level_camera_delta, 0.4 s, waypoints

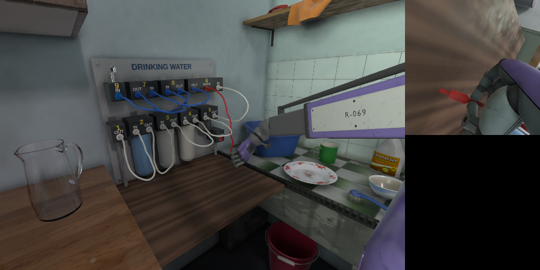R 126 399 825, -72 53 46, -29 37 -88, 0, tips 18 40 104, 19 55 104, 7 32 76, -8 28 69, -16 30 59. Base. Camera 462, -1 31 95, 100 3 0

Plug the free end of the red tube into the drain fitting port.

R494483515533468491500t504524481i506479480m500499495r500500495l500501498 B500500500
